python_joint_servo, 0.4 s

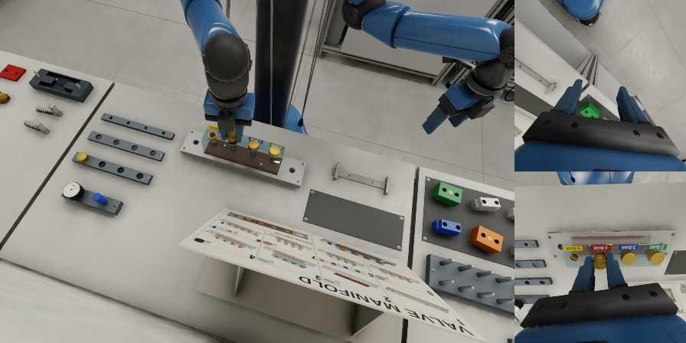R joints -34 13 96 0 -109 25, 436 28 960, 0 0 -100, -17 99 0, 24. L joints 59 -3 117 0 -114 -24, 249 494 966, 0 0 -100, -57 82 0, 64. Torso joints 796. Base. Camera 783 180 1534, -43 -11 -90, -30 95 3
right.servo_j([-0.601, 0.230, 1.672, -0.001, -1.902, 0.431])
right.gripper.move(0.024)
left.servo_j([1.026, -0.049, 2.033, 0.000, -1.985, -0.415])
left.gripper.move(0.064)
torso.move(0.796)
base.move(0.000, 0.000, 0.000)

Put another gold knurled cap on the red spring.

right.servo_j([-0.601, 0.227, 1.652, -0.002, -1.878, 0.432])
right.gripper.move(0.000)
